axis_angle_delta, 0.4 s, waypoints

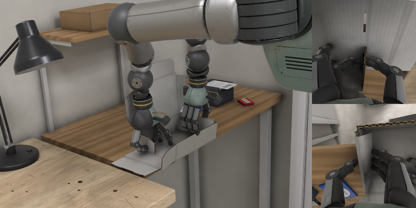R 543 -181 30, 5 -4 -100, 1 100 -4, 30, tips 0 -23 144, 23 26 147, 0 25 147, -23 24 147. L 586 26 10, 0 -5 -100, 4 100 -5, 0, tips 0 10 127, 23 -80 144, 0 -5 130, -23 -81 144. Base. Camera -353 1012 616, 64 -70 -32, -75 -66 -6

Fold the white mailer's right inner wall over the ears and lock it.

right position: 0.1 -0.5 0.0; rotation: -0.86 0.36 -0.37 0.2; gripper: 1.2; thumb: 0.0 0.6 -0.1; index: 0.0 -0.7 -0.1; middle: 0.0 -0.8 -0.2; ring: 0.0 -0.7 -0.1
left position: -0.2 0.1 -1.1; rotation: 0.92 0.39 0.00 1.1; thumb: 0.0 -1.5 -0.9; index: 0.0 0.2 0.1; middle: 0.0 2.5 -1.9; ring: 0.0 0.2 0.1
base: 0.0 0.0 0.0
